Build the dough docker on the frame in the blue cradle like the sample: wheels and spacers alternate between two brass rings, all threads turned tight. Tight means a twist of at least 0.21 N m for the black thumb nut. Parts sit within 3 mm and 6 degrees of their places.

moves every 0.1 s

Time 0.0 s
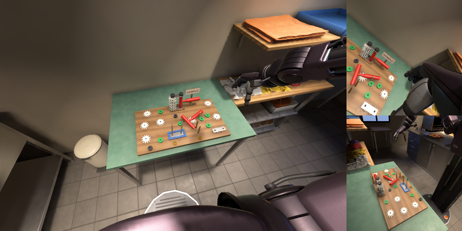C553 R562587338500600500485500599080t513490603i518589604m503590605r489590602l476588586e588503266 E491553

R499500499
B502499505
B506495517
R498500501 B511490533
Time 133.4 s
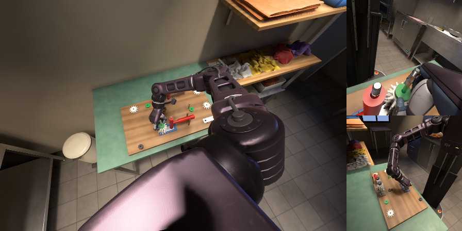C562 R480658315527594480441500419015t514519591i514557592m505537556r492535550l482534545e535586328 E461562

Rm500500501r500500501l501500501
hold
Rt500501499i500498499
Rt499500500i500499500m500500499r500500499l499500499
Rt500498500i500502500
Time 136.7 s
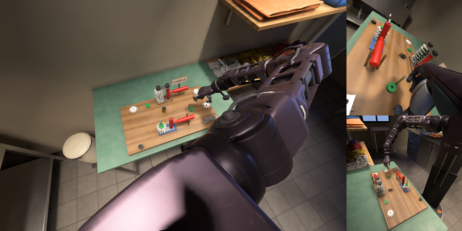C562 R537651351499600493401500517032t512508592i513570592m505537562r492533556l482533550e579558313 E461562

R506506504501504499500
R505506504501504499500
R506506503501504500500e500506498
R506506504501504500500e503509495
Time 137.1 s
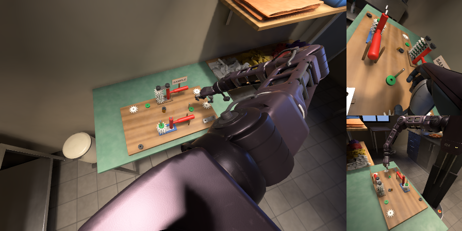C562 R541654353499600495403500524032t512508592i513570592m505537562r492533556l482533550e579559314 E461562

R508507503502505500500e504510494
R508506504502505500500e503509495
R508505504501505499500e502508496
R508507505501505499500e501511497
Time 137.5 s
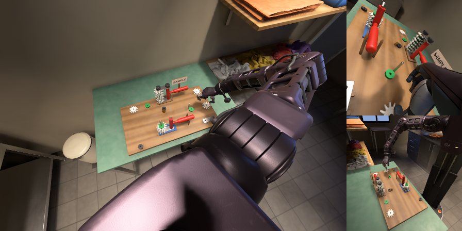C562 R544657355499600497405500530032t512508592i513570592m505537562r492533556l482533550e580562312 E461562

R512516507502507499500e501520493
R517525510503510499500e500531490
R515527509502509499500e498535488
R509522505502506499500e497530490
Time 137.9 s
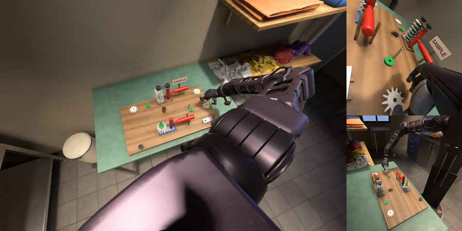C562 R550665358500600499408500540032t512508592i513570592m505537562r492533556l482533550e580572308 E461562

R503514502
hold
hold
R499499499500500500500
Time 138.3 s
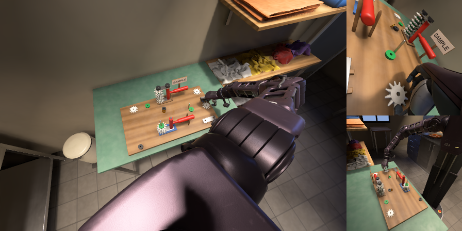C562 R551669359500600500409500542032t512508592i513570592m505537562r492533556l482533550e580577307 E461562

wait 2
R499499500
R499500500
R499504500
R499510500500501500500
R499512500
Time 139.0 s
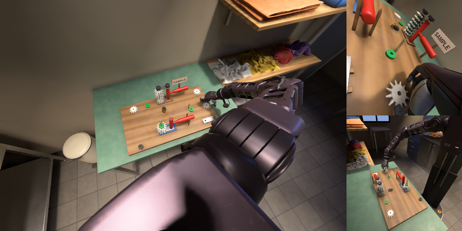C562 R551671359500600500410500543032t512508592i513570592m505537562r492533556l482533550e579579306 E461562

R499512500e494517496
R499509499e496514495
R499506499e497511496
Re498505499
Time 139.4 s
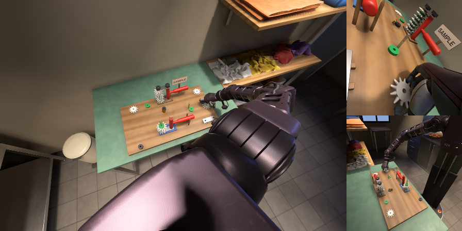C562 R551674359500600500410500543032t512508592i513570592m505537562r492533556l482533550e577584305 E461562

hold
hold
Rt501504499i501496499
Rt502509500i501494500
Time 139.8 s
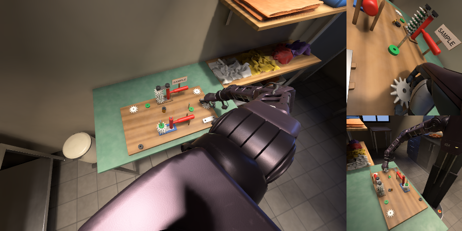C562 R551674359500600500410500543031t512509591i513569592m505537562r492533556l482533550e577584305 E461562

Rt500503500i500498500m500500499r500501499l500500499
Rt500503499i500497499m500500497r500500498l500500498
Rt500503499i500497499r500500497
Rm500500497l500500498
R498498499r500500498e501502497
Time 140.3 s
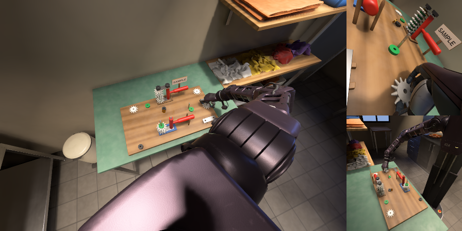C562 R551675359500600500410500543025t513513590i513565591m505537559r492534553l482533548e577584305 E461562

R494492496500497500500m500500498r500501498l500501499e504496498
R487484492500493500500i500498500l500501499e508487499
R476475486500487500500
R464469478500481500500
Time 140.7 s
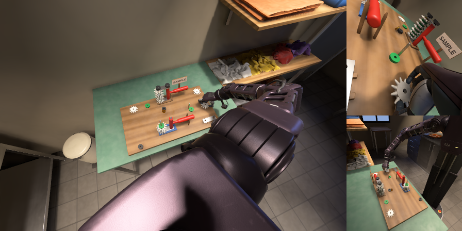C562 R546669357500600500406500535024t513514590i513565591m505537557r492534551l482534546e580579305 E461562

R456465473500476500500t500502500
R453464471500474500500
R452466471500474500500
R451466471499473500500
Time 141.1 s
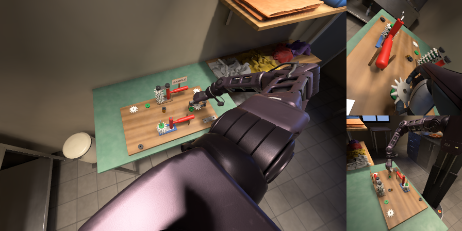C562 R529656346500600501400500503024t513514591i513565591m505537557r492535551l482534546e581566310 E461562

R451468470499472500500
R450469469499472500500
R450471469499473501500
R449472469500472501500
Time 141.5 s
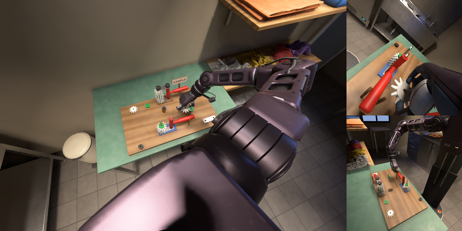C562 R510644334500600500406500466024t513514591i513565591m505537557r492535551l482534546e578568313 E461562

R450475470500472500500
R449478469500472500500e468535513
R448484469500472500500e459535516
R451491471499473500500e454528519
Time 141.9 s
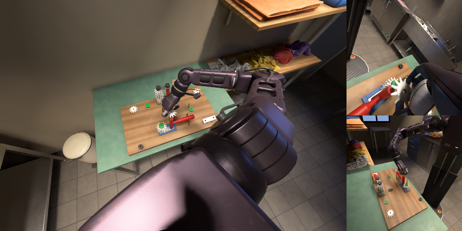C562 R491636323500600501425500434024t513514591i513564591m505537557r492535551l482534546e567581317 E461562

R462503477499479500500e460519515
R476513485500487500500e473510510
R490513492500494500500e488504504
hold
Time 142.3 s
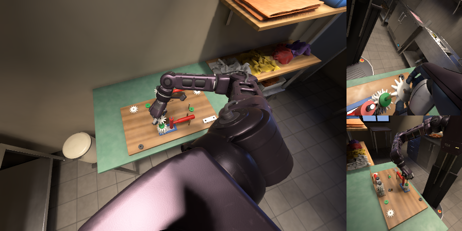C562 R480639316501600500441501419024t513514591i513564591m505537557r492535551l482534546e555587322 E461562

hold
hold
R499500499
R499502499
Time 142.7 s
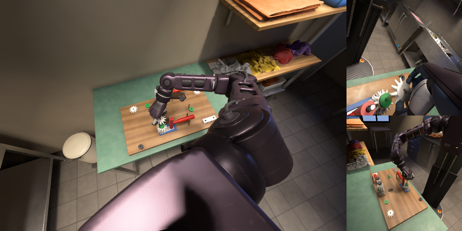C562 R480639316500600500441500419024t513514591i513564591m505537557r492535551l482534546e555586322 E461562

R500504499
R500505499
R500505499
R499505499
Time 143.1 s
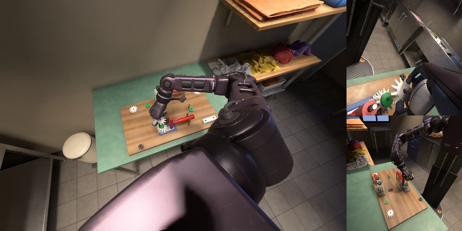C562 R480641316500600500441500419024t513514591i513564591m505537557r492535551l482534546e555587321 E461562

R499505499
hold
hold
hold
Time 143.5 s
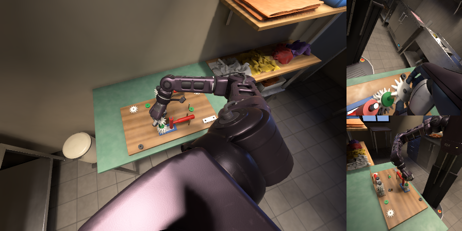C562 R480642316500600500441500419024t513514591i513564591m505537557r492535551l482534546e554588321 E461562

R499505499495500493500e489500505
R499512499491500487500e478500510
R498520500488500484500m500500501e470502511
R498526500489500484500r500500501e468505508
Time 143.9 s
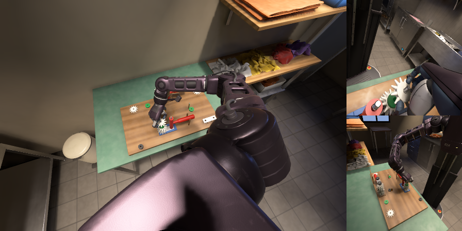C562 R481648316516598488441500419023t513514591i513564591m505537558r492535551l482534546e547588324 E461562

R498526500491500488500l500500501e472506505
R499524499495500492500m500500501e478505503
R500515499498500496500e488502502
hold
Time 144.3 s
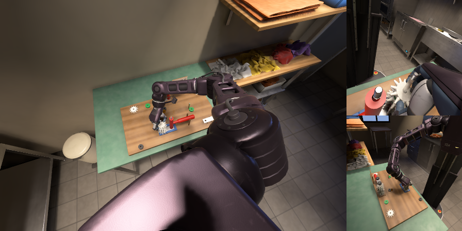C562 R481656315526595481441500419023t513514591i513564591m505537559r492534552l482534547e539590325 E461562

hold
Rm500500501r500500501
hold
Rt501501500i500499500
Rt501498500i500502500m500500501r500500501l500500501
Rt500495501i500505501m500500502r499500502e499498502
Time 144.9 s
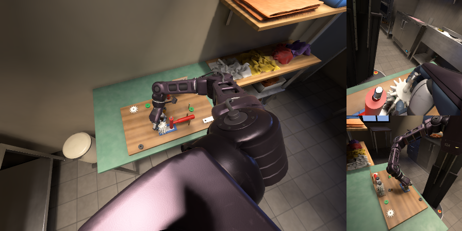C562 R481656316526595481441500419024t513514591i513565591m505537560r492534553l482534548e539590325 E461562

Ri499506501m500500503l500500501
Rt499496501m500500502l500500501
Rt500498500r500499501
R499499499
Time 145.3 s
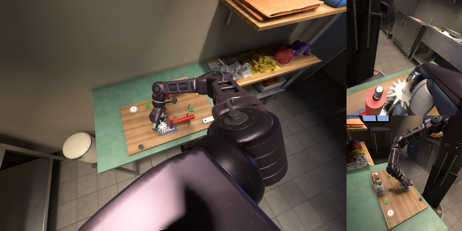C562 R481656316526595481441500419032t512508592i513570592m505536562r491534555l482534549e538589326 E461562

R499498499e499496503
R499495499e499493504
R500491499e501490505
R498488503500504500500e504488505
